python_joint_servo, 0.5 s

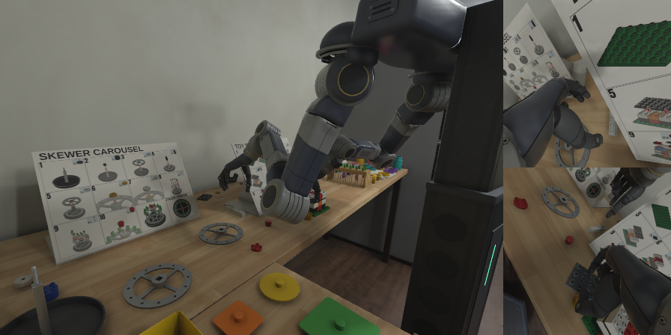R joints 20 40 -104 112 11 -73 52, 294 90 72, 0 0 -100, 70 71 0, 20, tips 17 23 107, 17 70 108, 6 45 63, -10 43 56, -22 42 51. L joints 60 25 -74 110 -8 -97 57, 457 274 111, 0 0 -100, -74 -68 0, 71, tips 15 -4 124, 24 -89 125, 7 -90 125, -10 -40 66, -21 -39 60. Torso joints 630. Base. Camera -285 678 373, 83 -52 -21, -53 -85 2
right.servo_j([0.350, 0.702, -1.822, 1.946, 0.187, -1.278, 0.900])
right.gripper.move(0.020)
right.move_thumb(0.017, 0.023, 0.107)
right.move_index(0.017, 0.070, 0.108)
right.move_middle(0.006, 0.045, 0.063)
right.move_ring(-0.010, 0.043, 0.056)
right.move_little(-0.022, 0.042, 0.051)
left.servo_j([1.045, 0.431, -1.284, 1.924, -0.131, -1.693, 0.993])
left.gripper.move(0.071)
left.move_thumb(0.015, -0.004, 0.124)
left.move_index(0.024, -0.089, 0.125)
left.move_middle(0.007, -0.090, 0.125)
left.move_ring(-0.010, -0.040, 0.066)
left.move_little(-0.021, -0.039, 0.060)
torso.move(0.630)
base.move(0.000, 0.000, 0.000)

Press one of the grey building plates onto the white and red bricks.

right.servo_j([0.534, 0.991, -1.878, 1.979, 0.646, -0.961, 0.479])
right.gripper.move(0.004)
right.move_thumb(0.017, 0.031, 0.104)
right.move_index(0.018, 0.061, 0.104)
right.move_ring(-0.011, 0.042, 0.056)
left.servo_j([1.046, 0.430, -1.285, 1.924, -0.132, -1.693, 0.992])
left.move_middle(0.007, -0.091, 0.125)
